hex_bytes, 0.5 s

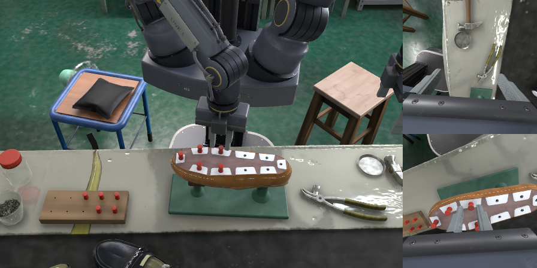R 47 702 610, -1 100 0, 97 0 -22, 25. L 434 631 650, 0 100 0, -4 0 -100, 110. Base. Camera 886, 0 74 67, 100 0 0

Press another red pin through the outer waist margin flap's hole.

6773F5755800800800C60800800800800800800000800800800
